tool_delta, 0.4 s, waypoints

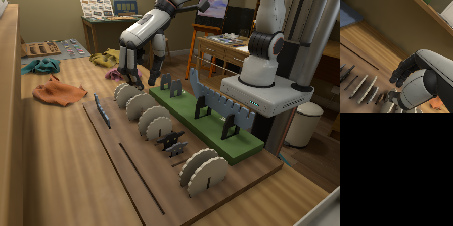R -67 239 567, 0 100 -1, -84 0 -55, 20, tips 21 46 176, 34 87 178, 9 87 178, -14 57 94, -30 55 85. Camera 405, 1 52 85, 100 -3 0

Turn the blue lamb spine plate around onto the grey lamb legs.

R407605580500499503501t500500500i500500500m500500500r500501499l500500500
